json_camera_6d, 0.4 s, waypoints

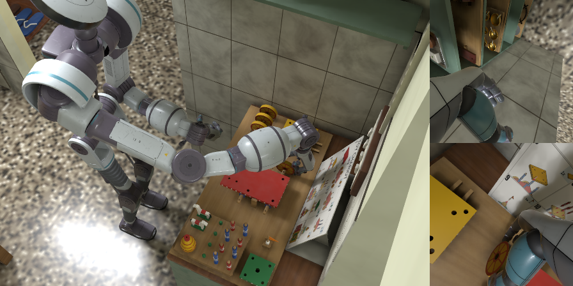R 296 94 1919, -55 34 76, 75 60 27, 48, tips 21 11 153, 22 103 155, 8 55 79. L -39 -101 2292, -15 -59 79, -72 -48 -49, 56, tips 22 -19 153, 30 -96 155, 6 -96 154. Base. Camera 2585, -3 -54 -84
{"right": {"position": [0.296, 0.094, 1.919], "rotation": [0.362, -0.726, 0.585, 0.755, 0.596, 0.274], "gripper": 0.048, "thumb": [0.021, 0.011, 0.153], "index": [0.022, 0.103, 0.155], "middle": [0.008, 0.055, 0.079]}, "left": {"position": [-0.039, -0.101, 2.292], "rotation": [-0.673, 0.647, 0.358, -0.725, -0.480, -0.494], "gripper": 0.056, "thumb": [0.022, -0.019, 0.153], "index": [0.030, -0.096, 0.155], "middle": [0.006, -0.096, 0.154]}, "base": [0.000, 0.000, 0.000]}

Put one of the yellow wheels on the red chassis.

{"right": {"position": [0.296, 0.097, 1.921], "rotation": [0.362, -0.727, 0.584, 0.757, 0.594, 0.271], "gripper": 0.033, "thumb": [0.022, 0.028, 0.152], "index": [0.023, 0.087, 0.154], "middle": [0.008, 0.055, 0.079]}, "left": {"position": [-0.039, -0.102, 2.291], "rotation": [-0.673, 0.647, 0.358, -0.725, -0.480, -0.494], "gripper": 0.057, "thumb": [0.022, -0.019, 0.153], "index": [0.030, -0.096, 0.155], "middle": [0.006, -0.096, 0.154]}, "base": [0.000, 0.000, 0.000]}
